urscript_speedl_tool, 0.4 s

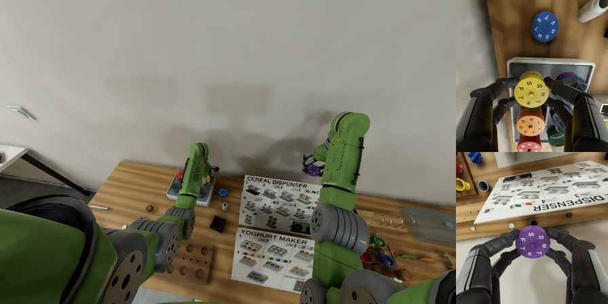R 377 561 368, 0 100 1, -96 0 29, 39, tips 19 -26 146, 18 29 146, -18 29 146, -18 -26 146. L -135 787 451, 0 100 0, -19 0 -98, 37, tips 19 25 146, 18 -28 146, -18 -29 146, -18 27 145. Base. Camera 882, 0 77 64, 100 0 0

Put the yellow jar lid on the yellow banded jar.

speedl(in_tool([0.000, -0.001, 0.000, 0.00, 0.00, 0.00]), a=5) # right
rq_move(206) # right
set_thumb([0.000, 0.000, 0.000]) # right
set_index([0.000, 0.000, 0.000]) # right
set_middle([0.000, 0.000, 0.000]) # right
set_ring([0.000, 0.000, 0.002]) # right
speedl(in_tool([0.000, 0.001, 0.012, 0.00, 0.00, 0.00]), a=5) # left
rq_move(211) # left
set_thumb([0.001, 0.000, -0.002]) # left
set_index([-0.006, -0.002, 0.002]) # left
set_middle([0.000, 0.000, 0.000]) # left
set_ring([0.000, 0.000, 0.000]) # left
set_base([0.000, 0.000, 0.000])
